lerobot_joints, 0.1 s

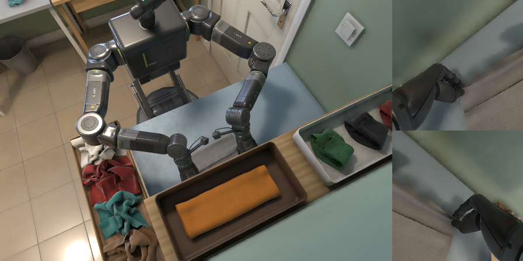R joints 103 27 -99 84 -121 64 -113, 652 -102 39, 4 0 -100, 100 -1 4, 1, tips 15 36 125, 21 53 126, 9 51 128, -12 47 122, -27 49 109. L joints 94 29 -85 84 53 -70 59, 654 117 41, 4 0 -100, -100 0 -4, 0, tips 17 -36 125, 23 -52 126, 5 -49 125, -12 -47 122, -27 -49 109. Torso joints 193. Base. Camera 841 -172 1043, -36 16 -92, 46 89 -3
{"right_j1.pos": 102.6, "right_j2.pos": 27.2, "right_j3.pos": -98.6, "right_j4.pos": 83.7, "right_j5.pos": -121.3, "right_j6.pos": 64.3, "right_j7.pos": -113.4, "right_grip.pos": 1, "right_thumb_x.pos": 14.8, "right_thumb_y.pos": 35.8, "right_thumb_z.pos": 124.9, "right_index_x.pos": 20.6, "right_index_y.pos": 52.6, "right_index_z.pos": 126.2, "right_middle_x.pos": 8.5, "right_middle_y.pos": 51.1, "right_middle_z.pos": 127.6, "right_ring_x.pos": -12.4, "right_ring_y.pos": 46.9, "right_ring_z.pos": 121.7, "right_little_x.pos": -27.2, "right_little_y.pos": 49.0, "right_little_z.pos": 109.5, "left_j1.pos": 93.9, "left_j2.pos": 29.3, "left_j3.pos": -84.9, "left_j4.pos": 84.0, "left_j5.pos": 52.6, "left_j6.pos": -70.2, "left_j7.pos": 59.4, "left_grip.pos": 0, "left_thumb_x.pos": 17.3, "left_thumb_y.pos": -35.8, "left_thumb_z.pos": 124.9, "left_index_x.pos": 22.6, "left_index_y.pos": -52.0, "left_index_z.pos": 126.1, "left_middle_x.pos": 5.3, "left_middle_y.pos": -48.8, "left_middle_z.pos": 125.2, "left_ring_x.pos": -12.4, "left_ring_y.pos": -47.2, "left_ring_z.pos": 121.7, "left_little_x.pos": -27.4, "left_little_y.pos": -49.0, "left_little_z.pos": 109.0, "t1.pos": 192.7, "forward.pos": 0.0, "left.pos": 0.0, "turn_left.pos": 0.0}

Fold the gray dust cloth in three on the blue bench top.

{"right_j1.pos": 103.3, "right_j2.pos": 28.8, "right_j3.pos": -98.8, "right_j4.pos": 87.9, "right_j5.pos": -124.5, "right_j6.pos": 64.7, "right_j7.pos": -110.0, "right_grip.pos": 0, "right_thumb_x.pos": 18.5, "right_thumb_y.pos": 69.1, "right_thumb_z.pos": 110.2, "right_index_x.pos": 19.0, "right_index_y.pos": 34.3, "right_index_z.pos": 117.9, "right_middle_x.pos": 5.2, "right_middle_y.pos": 38.3, "right_middle_z.pos": 120.9, "right_ring_x.pos": -12.4, "right_ring_y.pos": 47.4, "right_ring_z.pos": 121.6, "right_little_x.pos": -27.5, "right_little_y.pos": 49.5, "right_little_z.pos": 109.4, "left_j1.pos": 94.1, "left_j2.pos": 31.2, "left_j3.pos": -84.9, "left_j4.pos": 88.7, "left_j5.pos": 49.7, "left_j6.pos": -70.9, "left_j7.pos": 62.4, "left_grip.pos": 0, "left_thumb_x.pos": 18.9, "left_thumb_y.pos": -67.7, "left_thumb_z.pos": 109.5, "left_index_x.pos": 19.1, "left_index_y.pos": -33.9, "left_index_z.pos": 117.8, "left_middle_x.pos": 4.8, "left_middle_y.pos": -40.3, "left_middle_z.pos": 120.4, "left_ring_x.pos": -12.4, "left_ring_y.pos": -47.4, "left_ring_z.pos": 121.7, "left_little_x.pos": -27.5, "left_little_y.pos": -49.3, "left_little_z.pos": 108.7, "t1.pos": 192.8, "forward.pos": 0.2, "left.pos": 0.0, "turn_left.pos": 0.0}
